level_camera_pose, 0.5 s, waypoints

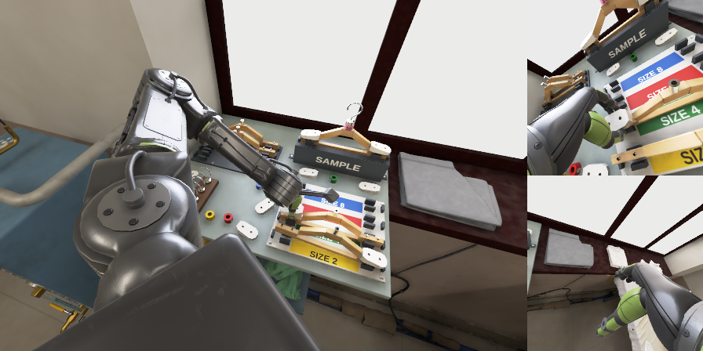R 517 241 154, 0 100 0, 81 0 59, 96, tips 15 -12 123, 21 106 124, 4 106 125, -13 107 122, -28 104 102. L 86 573 387, 6 100 -8, -21 -6 -97, 32, tips 15 -23 124, 23 -69 125, 6 -72 125, -10 -43 56, -22 -42 51. Base. Head 54 48. Camera 640, 0 74 67, 100 0 0
R629560288500600500581500559096t500500500i500500500m500500500r500500500l500500500 L522643347506600492479494403032t500500500i500500500m500500500r500500500l500500500 B500500500 E500500

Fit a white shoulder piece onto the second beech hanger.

L522648347506600493479494402017t501493499i499503499m500503499r500501499
